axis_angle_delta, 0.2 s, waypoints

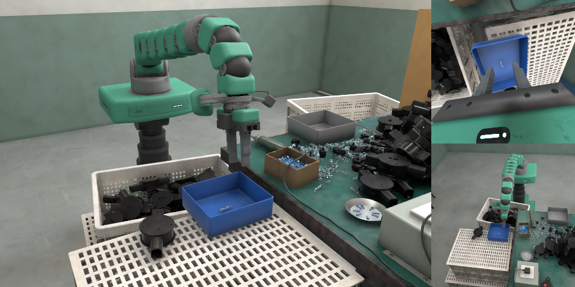R 836 -49 88, 23 -6 -97, 97 9 22, 40. Camera 1513 -467 473, -81 43 -40, 46 89 0

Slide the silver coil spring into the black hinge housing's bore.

position: 0.8 -0.5 -6.0; rotation: 0.71 0.11 -0.69 6.2
